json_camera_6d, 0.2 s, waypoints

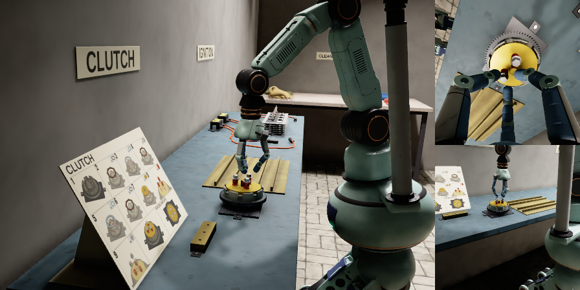R 93 66 1259, -2 97 23, -99 -5 13, 26, tips 0 -21 147, 19 11 147, -18 11 147. Base. Camera 476, 3 -97 -24
{"arm": {"position": [0.093, 0.066, 1.259], "rotation": [-0.140, 0.230, -0.963, -0.990, -0.053, 0.131], "gripper": 0.026, "thumb": [0.000, -0.021, 0.147], "index": [0.019, 0.011, 0.147], "middle": [-0.018, 0.011, 0.147]}, "base": [0.000, 0.000, 0.000]}

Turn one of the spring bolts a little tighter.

{"arm": {"position": [0.093, 0.066, 1.260], "rotation": [0.019, 0.237, -0.971, -1.000, -0.016, -0.024], "gripper": 0.026, "thumb": [0.000, -0.021, 0.147], "index": [0.019, 0.010, 0.146], "middle": [-0.018, 0.011, 0.147]}, "base": [0.000, 0.000, 0.000]}
